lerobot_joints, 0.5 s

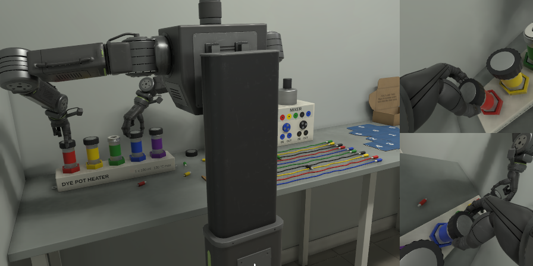R joints 74 0 -92 59 108 -58 -60, 488 146 176, 1 -1 -100, -33 95 -1, 53, tips 12 8 105, 20 73 106, 6 73 105, -8 33 53, -18 33 48. L joints 86 80 -112 101 64 -31 31, 500 410 176, 0 0 -100, -99 11 0, 53, tips 13 -7 105, 20 -72 105, 5 -72 105, -8 -34 52, -18 -33 48. Torso joints 897. Base. Camera -825 453 528, 88 -40 -27, -43 -90 -4
{"right_j1.pos": 74.2, "right_j2.pos": -0.5, "right_j3.pos": -92.5, "right_j4.pos": 59.3, "right_j5.pos": 108.4, "right_j6.pos": -57.7, "right_j7.pos": -59.6, "right_grip.pos": 65, "right_thumb_x.pos": 11.8, "right_thumb_y.pos": 7.6, "right_thumb_z.pos": 104.9, "right_index_x.pos": 20.0, "right_index_y.pos": 72.9, "right_index_z.pos": 105.6, "right_middle_x.pos": 5.7, "right_middle_y.pos": 73.0, "right_middle_z.pos": 105.5, "right_ring_x.pos": -8.0, "right_ring_y.pos": 33.4, "right_ring_z.pos": 52.6, "right_little_x.pos": -17.5, "right_little_y.pos": 33.2, "right_little_z.pos": 47.6, "left_j1.pos": 85.9, "left_j2.pos": 79.9, "left_j3.pos": -111.5, "left_j4.pos": 101.5, "left_j5.pos": 64.0, "left_j6.pos": -30.9, "left_j7.pos": 30.6, "left_grip.pos": 65, "left_thumb_x.pos": 13.0, "left_thumb_y.pos": -6.9, "left_thumb_z.pos": 104.7, "left_index_x.pos": 19.9, "left_index_y.pos": -72.0, "left_index_z.pos": 105.4, "left_middle_x.pos": 5.0, "left_middle_y.pos": -72.3, "left_middle_z.pos": 105.3, "left_ring_x.pos": -8.5, "left_ring_y.pos": -33.8, "left_ring_z.pos": 52.4, "left_little_x.pos": -17.5, "left_little_y.pos": -32.9, "left_little_z.pos": 47.6, "t1.pos": 896.8, "forward.pos": 0.0, "left.pos": 0.0, "turn_left.pos": 0.0}

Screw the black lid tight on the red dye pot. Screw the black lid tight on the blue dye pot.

{"right_j1.pos": 81.8, "right_j2.pos": 5.4, "right_j3.pos": -105.6, "right_j4.pos": 77.9, "right_j5.pos": 88.3, "right_j6.pos": -35.8, "right_j7.pos": -5.2, "right_grip.pos": 46, "right_thumb_x.pos": 14.8, "right_thumb_y.pos": 24.4, "right_thumb_z.pos": 102.9, "right_index_x.pos": 19.0, "right_index_y.pos": 63.1, "right_index_z.pos": 104.6, "right_middle_x.pos": 4.6, "right_middle_y.pos": 63.1, "right_middle_z.pos": 103.4, "right_ring_x.pos": -8.0, "right_ring_y.pos": 33.3, "right_ring_z.pos": 48.9, "right_little_x.pos": -17.8, "right_little_y.pos": 34.2, "right_little_z.pos": 44.0, "left_j1.pos": 82.8, "left_j2.pos": 77.4, "left_j3.pos": -107.4, "left_j4.pos": 89.3, "left_j5.pos": 113.8, "left_j6.pos": -33.5, "left_j7.pos": -40.3, "left_grip.pos": 47, "left_thumb_x.pos": 13.2, "left_thumb_y.pos": -25.7, "left_thumb_z.pos": 102.5, "left_index_x.pos": 18.7, "left_index_y.pos": -61.5, "left_index_z.pos": 105.2, "left_middle_x.pos": 5.0, "left_middle_y.pos": -62.6, "left_middle_z.pos": 104.2, "left_ring_x.pos": -8.4, "left_ring_y.pos": -33.7, "left_ring_z.pos": 48.7, "left_little_x.pos": -17.8, "left_little_y.pos": -34.2, "left_little_z.pos": 43.8, "t1.pos": 896.6, "forward.pos": 0.0, "left.pos": 0.0, "turn_left.pos": 0.0}
